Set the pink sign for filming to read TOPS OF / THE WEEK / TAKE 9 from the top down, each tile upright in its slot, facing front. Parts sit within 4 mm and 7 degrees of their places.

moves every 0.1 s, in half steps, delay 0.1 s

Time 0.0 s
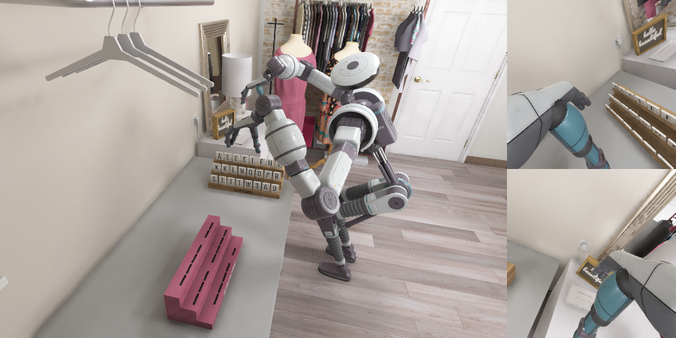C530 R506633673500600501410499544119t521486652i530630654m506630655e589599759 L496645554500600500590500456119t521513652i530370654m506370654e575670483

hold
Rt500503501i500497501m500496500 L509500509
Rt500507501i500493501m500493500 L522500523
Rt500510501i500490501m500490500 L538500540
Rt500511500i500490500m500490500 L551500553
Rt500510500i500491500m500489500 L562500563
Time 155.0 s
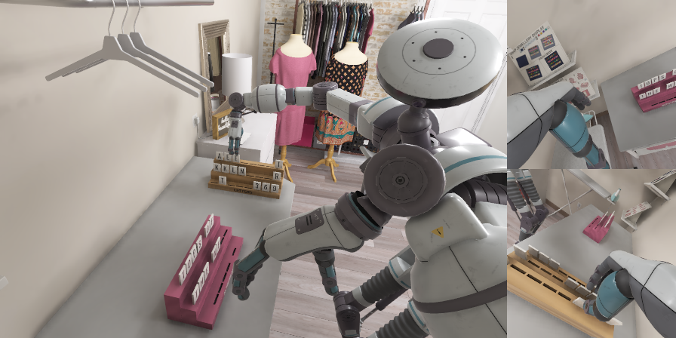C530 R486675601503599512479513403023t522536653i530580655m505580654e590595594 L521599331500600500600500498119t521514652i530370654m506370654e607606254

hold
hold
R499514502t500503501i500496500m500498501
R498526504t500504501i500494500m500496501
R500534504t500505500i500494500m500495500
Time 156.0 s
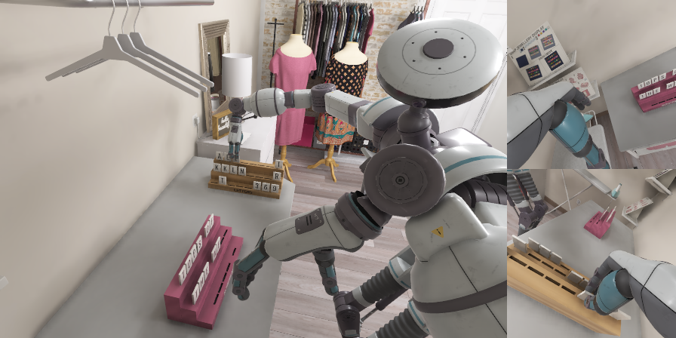C530 R485683602503599513479513403005t522545654i530569655m505571655e588597593 L521599331500600500600500498119t521514652i530370654m506370654e607606254

Rt500502499i500497499m500499500
Rt500509497i500494497m501499498
R500502500t501515496i499491497m501498498
Rt501517495i499488496m500496498
hold
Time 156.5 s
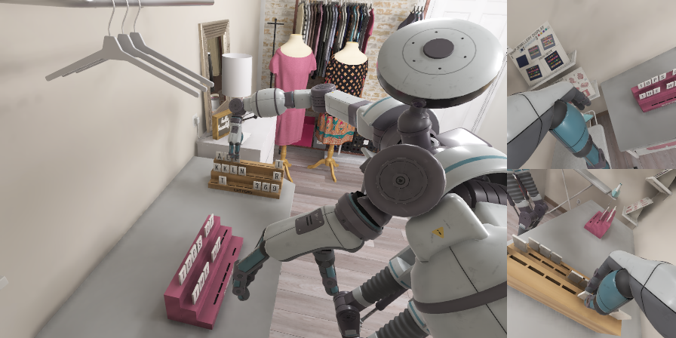C530 R486683602502599513479513403002t522546654i530568655m506569654e588597593 L521599331500600500600500498119t521514652i530370654m506370654e607606254

Rm500495498
Rt502515495
R500496500
R500490500
R500482500
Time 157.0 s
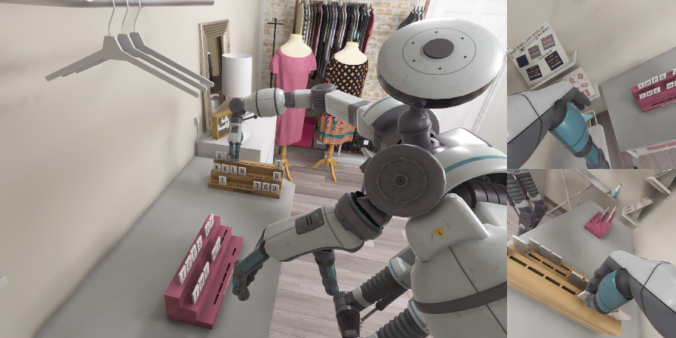C530 R486682602503599513479513403001t522546654i530567656m506569655e588597593 L521599331501600500600499498119t521514652i530370654m506370654e607606254

R499476497
R500468496e503486504
R499462488501496498500
R500464464503488499500
R499472432504478502500
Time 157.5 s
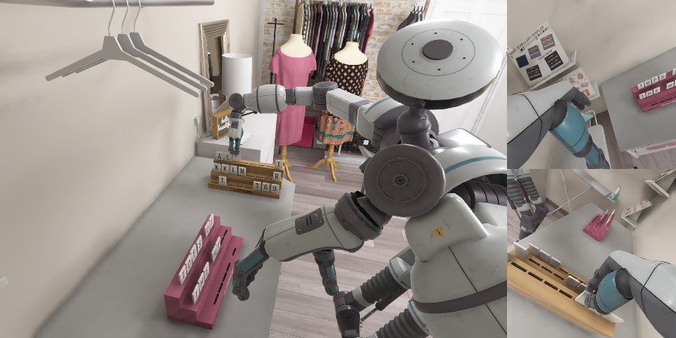C530 R486675600503599514481514403001t522547653i530567656m506569655e590594594 L521599331501600500600499498119t521514652i530370654m506370654e607606254

R500482403505470503500
R501486384505464503500
R503492369505460503500e490496497
R502494361506456505500e482494495
R501498359505454507500e472498492
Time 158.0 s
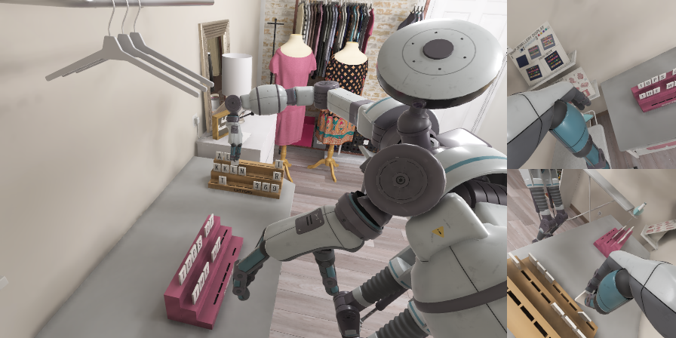C530 R486671573495598519510519402001t522547653i530567656m506569655e591593594 L521599331501600500600499498119t521514652i530370654m506370654e607606254

R503500360503456506500e464500491
R503500360503456506500
R503500360503456506500
R504500362502456505500
R504500362501456507500
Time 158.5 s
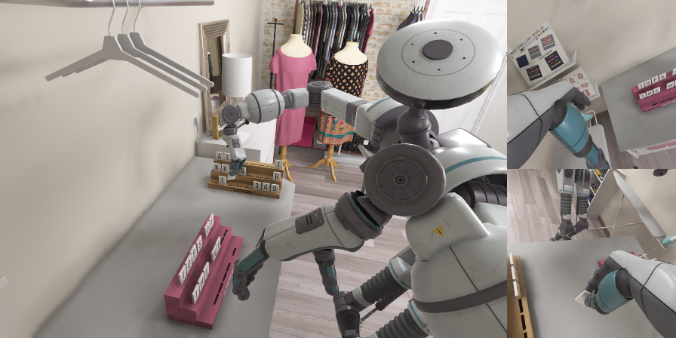C530 R486670536481596519546526415001t522547653i530567656m506569655e582593591 L521599331501600500600499498119t521514652i530370654m506370654e607606254

R502500361501454507500e433502472
R502502361500454509500e427498467
R501504363500456509500
R503510364500456509500
R503514364498456508500
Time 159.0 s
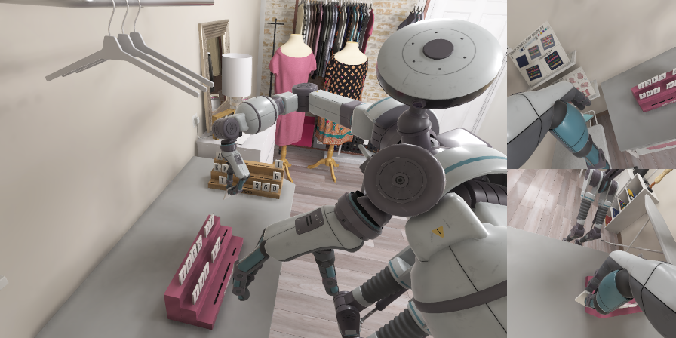C530 R486671501468594510573531440001t522547653i530567656m506569655e564595583 L521599331501600500600499498119t521514652i530370654m506370654e607606254

R503520367498456508500e417512443
R502530377498460508500e422514442
R500538390498464508500e429520441
R502550418497474505500e447530450
R502556445496482503500e465528464
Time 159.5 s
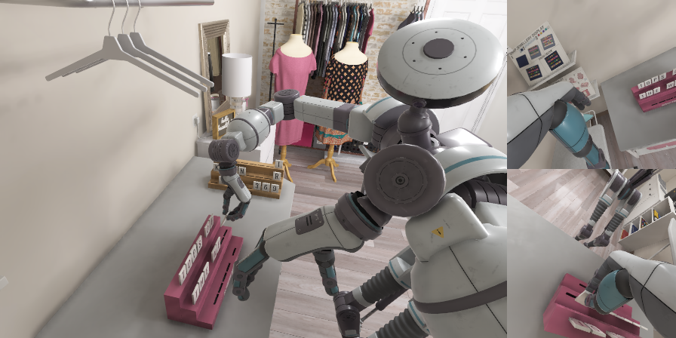C530 R486678468460592496588537469001t522547653i530567656m506569655e543599569 L521599331501600500600499498119t521514652i530370654m506370654e607606254

R501552476497490501500
R500542491
R500522500
hold
hold
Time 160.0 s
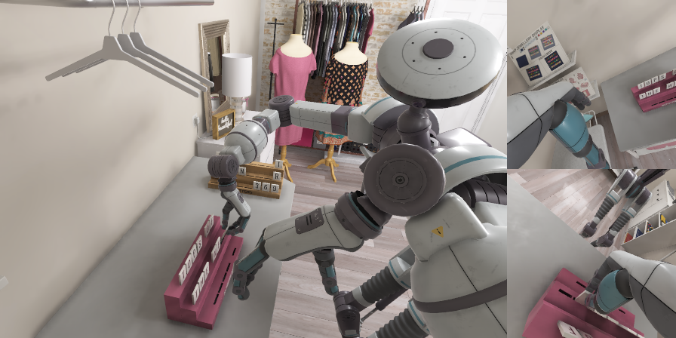C530 R486688463460591492589537474001t522547653i530567656m506569655e538605563 L521599331500600500600500498119t521514652i530370654m506370654e607606254

R500500500
R500504500502502501500
R501508498502504501500
R503510499
R503508499500502500500
R500508500
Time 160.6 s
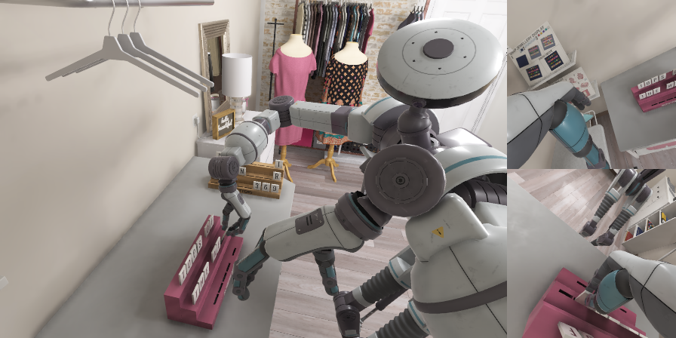C530 R486690463460591494589537473001t522547653i530567656m506569655e538606563 L521599331501600500600500498119t521514652i530370654m506370654e607606254

R500508500
R500508500
R500506500
R500506500
R500500500
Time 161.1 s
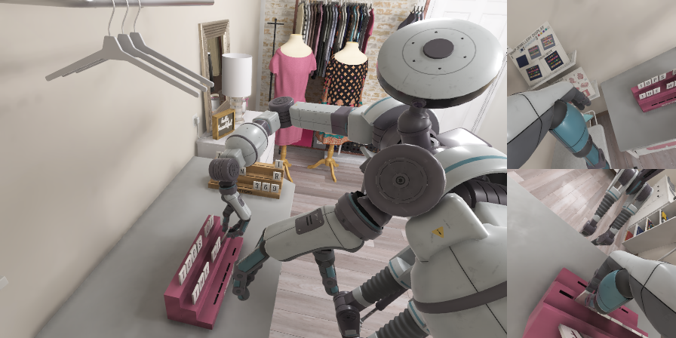C530 R486692463459591494589537472001t521547653i530567656m506569655e538607563 L521599331500600500600500498119t521514652i530370654m506370654e607606254

hold
hold
hold
hold
hold
R496498503497498489500
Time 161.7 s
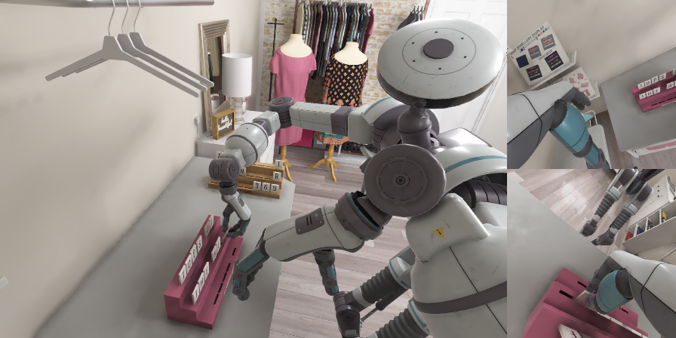C530 R487692463459591494588537472001t521547653i530567656m506569655e538607563 L521599331500600500600500498119t521514652i530370654m506370654e607606254

R493496505496496478500
R490496506493496474500
R490498506495496475500
R486502506498496474500
R481504502503496472500
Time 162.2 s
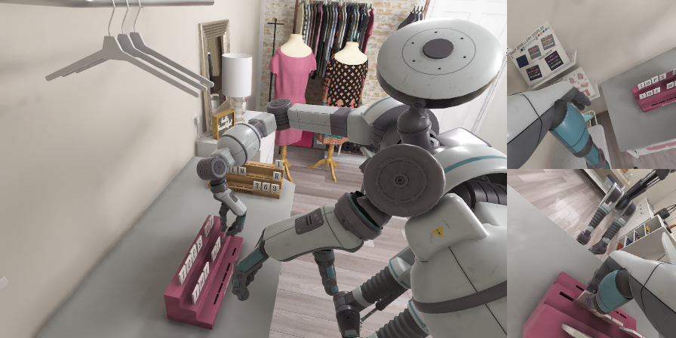C530 R485691464480597489595517474001t521547653i530567656m506569655e534609559 L521599331500600500600500498119t521514652i530370654m506370654e607606254

R479510493511498474500
R480514487520498479500e449500438
R485518485520498488500e458496447
R490518488516500495500
R496512495
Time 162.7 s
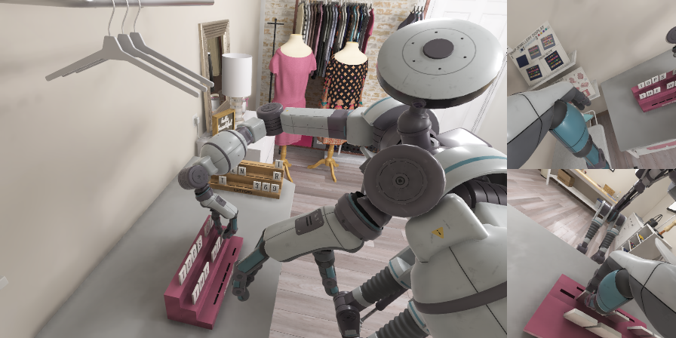C530 R481694462495600500597505477001t521547653i530567656m506569655e525609548 L521599331501600500600499498119t521514652i530370654m506370654e608606254

hold
R500506500502500501500
hold
Rt502510497i500491497m500496498
R497506501t501503499i500497499m500499499
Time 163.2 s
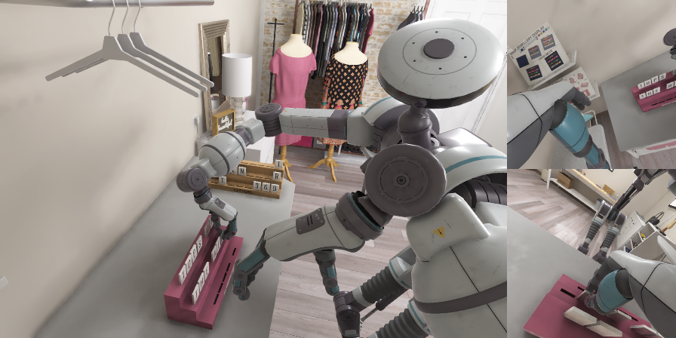C530 R481694462495600503597505477001t521547653i530567656m506569655e523609545 L521599331500600500600500498119t521514652i530370654m506370654e607606254

R495506502t500499500i500501500m500501500
hold
Ri500501500m500501501
Rt500500499i500501500m500502500
Rt500497500i500503500m500504500
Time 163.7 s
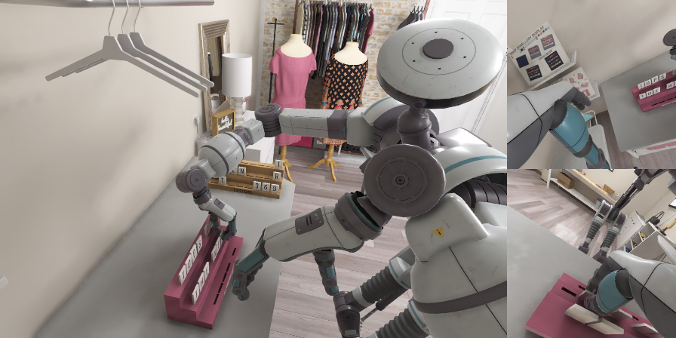C530 R481695462495600503597505477005t521545654i530569656m505570655e523610545 L521599331501600500600499498119t521514652i530370654m506370654e607606254

R500496500t500493500i499508499m500506500
R500492500t500491500i500511499m500508500
R503476499
R505462503500502500500t500497500i500504500
R502450526500510500500
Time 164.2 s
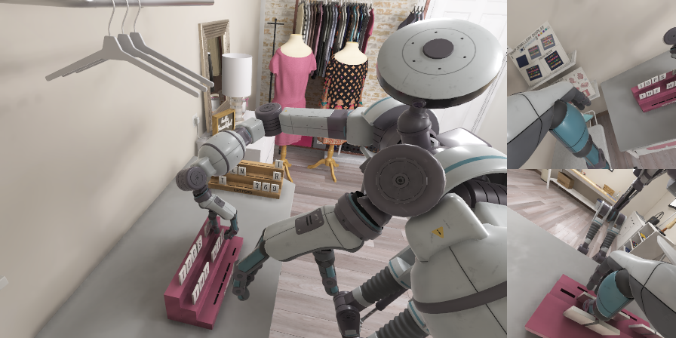C530 R481691462495600503597506477024t521536653i530580655m505579655e523609545 L521599331501600500600499498119t521514652i530370654m506370654e607606254

R498452555500518500500e532470551
R493462591499530502500e551470571
R491472614499538502500e568476582
R490484632502544501500e581484587
R488488636502548501500e581486578
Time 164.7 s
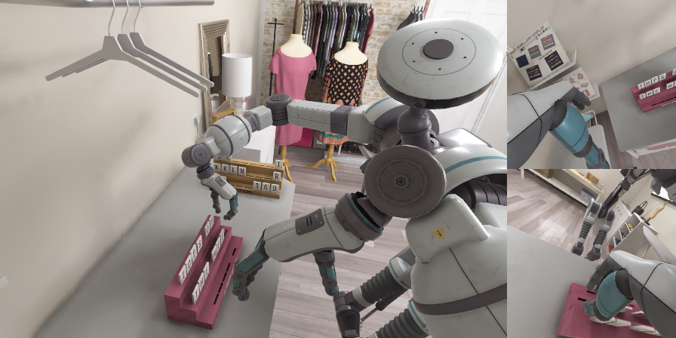C530 R480682482494600504589507455024t521535653i530580655m505580655e534603560 L521599331500600500600500498119t521514652i530370654m506370654e607607254

R489494639502548501500e582490572
R489494639501548503500e583490565
R491498639501548503500e580490559
R489498639503548504500e577490551
R488500640504548502500e568490542
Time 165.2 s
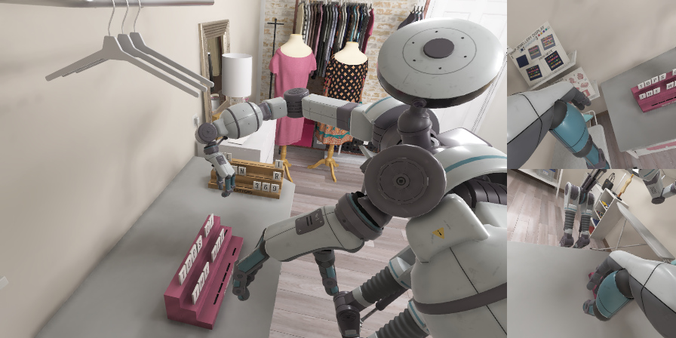C530 R477680518495600507561508421024t521535653i530580655m505580655e555599578 L521599331500600500600500498119t521514652i530370654m506370654e607607254

R488498640504548502500e560490536
R489500639502546501500e554490530
R488500638504546502500
R488502638504548502500
R490506637504548502500
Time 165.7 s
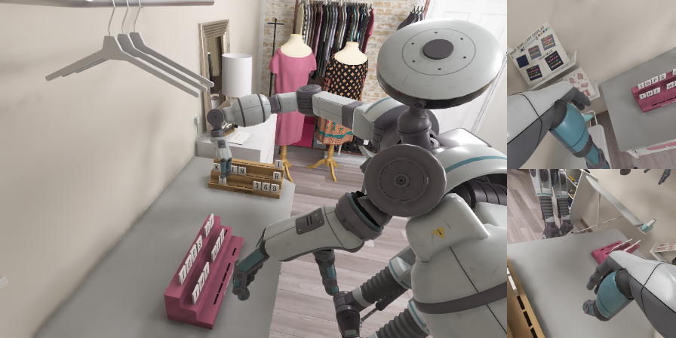C530 R474680554498599511523511403024t521535653i530580655m505580655e570597586 L521599331500600500600500498119t521514652i530370654m506370654e607606254

R490506632504546502500e528496512
R490508621504542502500e514496507
R490510603504534500500e508500502
R494516582504528500500e502506501
R494522555502518501500e496506498
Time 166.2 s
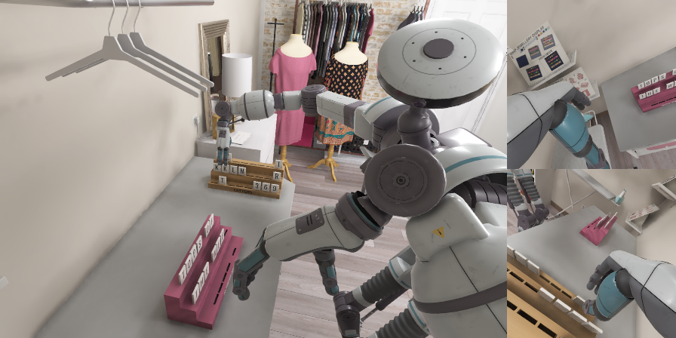C530 R472682585503599512487513402024t521535653i530580655m505580655e576597589 L521599331500600500600500498119t521514652i530370654m506370654e607606254

R497524532502512501500
R498518512
hold
hold
hold
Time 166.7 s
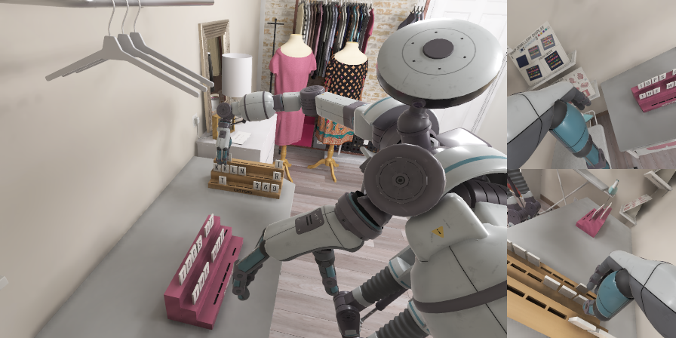C530 R471686591503599513479513403024t521535653i530580655m505580655e575599588 L521599331500600500600500498119t521514652i530370654m506370654e607606254

R500512500t500503500i500497500m500498500
R501526503t500506500i500494500m500494500
R500534504t500506500i500494500
R500532504t500505500i500494500m500494500
R501524503t500505500i500494500m500494500
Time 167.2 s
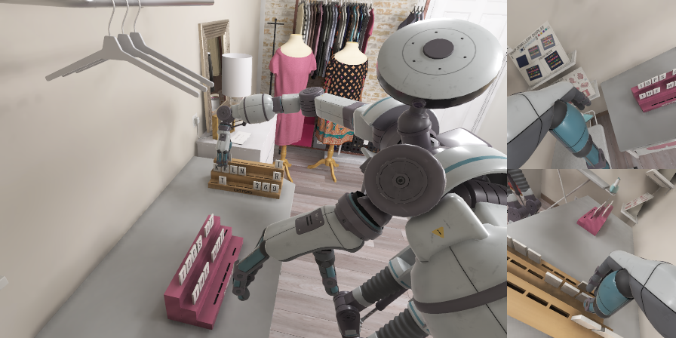C530 R471691592503599513479514403013t521541653i530574655m505574655e574600588 L521599331500600500600500498119t521514652i530370654m506370654e607606254

R502516501t500505500i500494500m500494500
Rt500505500i500493500m500494500
R500502500t500501499i500497499m500499499
Rt500506498i500496498m501498499
Rt501512496i500494497m501497498
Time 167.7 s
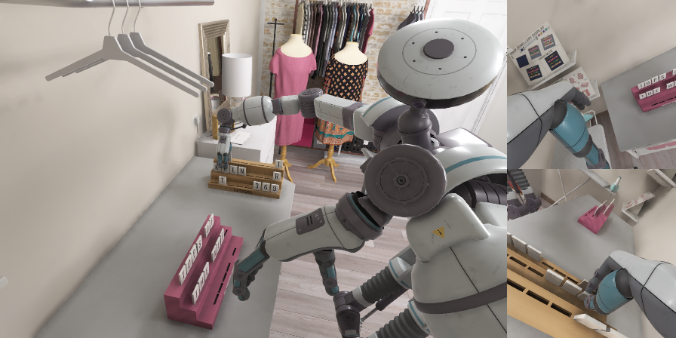C530 R472693592503599513480514403004t521544654i530568655m505569655e574602587 L521599331500600500600500498119t521514652i530370654m506370654e607606254

Rt502515495i500492497m501496498
hold
Ri499491497m500495498
R500494500
R500488500
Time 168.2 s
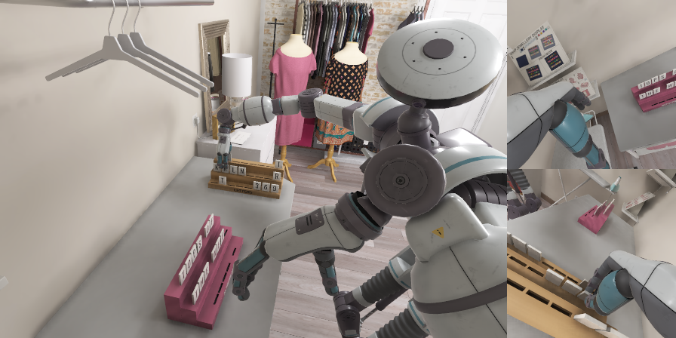C530 R471694592503599513480513403002t522546653i530568655m506569655e574602587 L521599331500600500600500498119t521514652i530370654m506370654e607606254

R500480500
R499476497
R499468497
R501460494500498500500
R504448479502492501500
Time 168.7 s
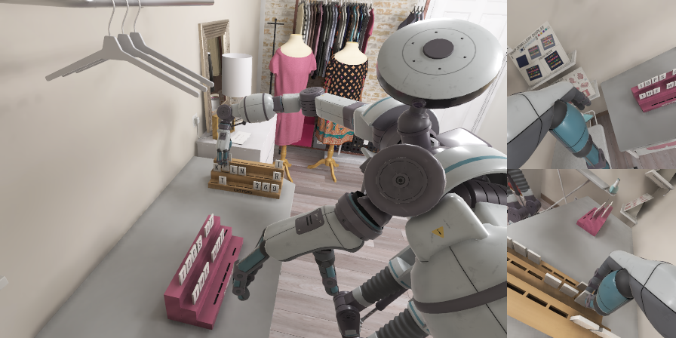C530 R471687592503599513480514403001t522547653i529568655m506568655e575600588 L521599331501600500600499498119t521514652i530370654m506370654e607606254

R505438460504486502500e518470509
R511440427505474503500
R516452398505462503500
R520468378507454504500
R520478369507450504500
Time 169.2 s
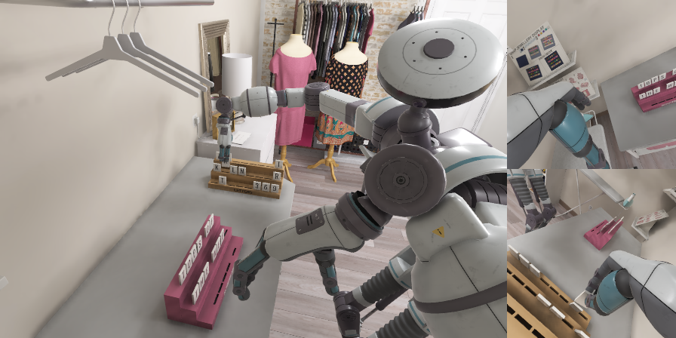C530 R474673572495598518505519402001t522547653i529568655m506568655e580594591 L521599331501600500600499498119t521514652i530370654m506370654e607606254

R521486363506448505500e488492496
R522494361505448507500e477492493
R522498361505448507500e472494490
R522500361503448506500
R522502361503448508500
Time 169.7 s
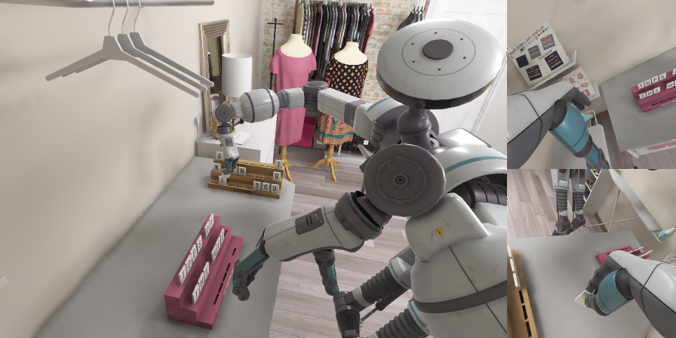C530 R479671540482596519543526413001t522547653i529568655m506568655e577593590 L521599331501600500600499498119t521514652i530370654m506370654e607606254

R523504363503448508500
R523504363500448509500e449502476
R522506365500448509500
R522510365500450509500
R523520368498450508500e432514458
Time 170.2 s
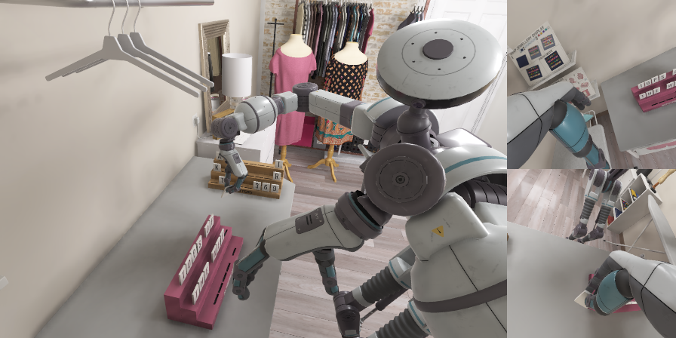C530 R484672504467594509575533442001t522547653i529568655m506568655e564594584 L521599331501600500600499498119t521514652i530370654m506370654e607606254

R520528378496452507500e434514457
R517536394496458507500e441516458
R513550419497468505500
R508554446497478505500
R505552473
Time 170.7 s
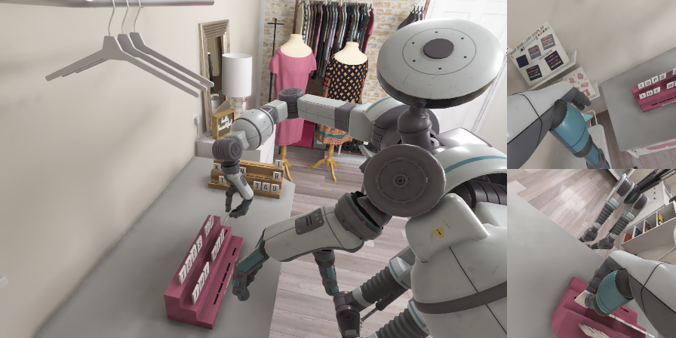C530 R488681477460592495589537472001t522547653i529568655m506568655e548599573 L521599331501600500600499498119t521514652i530370654m506370654e607606254

R502540492
R502524501
hold
hold
R500498500500498500500t501512496i500490496m500495497
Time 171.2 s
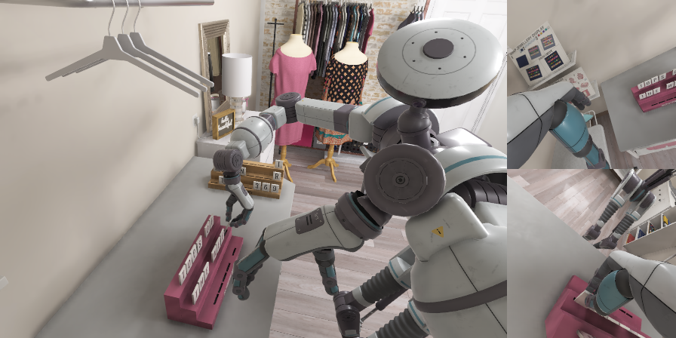C530 R489688474459591493589537474001t522547653i529568655m506568655e546603571 L521599331500600500600500498119t521514652i530370654m506370654e607606254

hold
hold
R500502500
R501504498502498496500
R499506497504494493500
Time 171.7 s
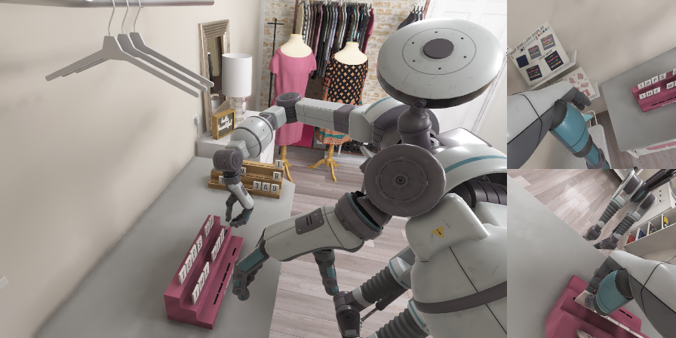C530 R489688474460591493589537474001t521547653i529568655m506568654e546603571 L521599331500600500600500498119t521514652i530370654m506370654e607606254

R499506497
R498508499
R502508501
R502508501
R500508500
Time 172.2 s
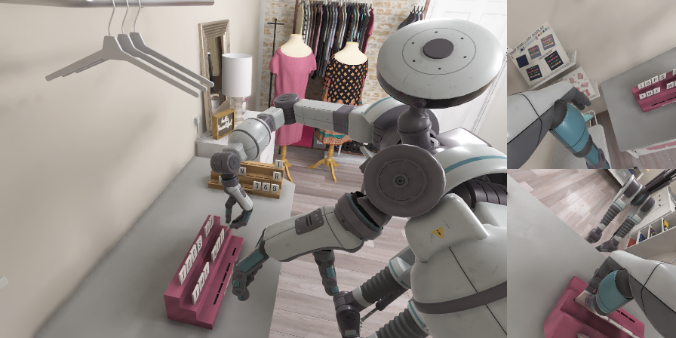C530 R489690474463593493591535477001t521547653i529568655m506568654e544604569 L521599331501600500600499498119t521514652i530370654m506370654e607606254

R500508500
R500508500
R500500500
hold
hold
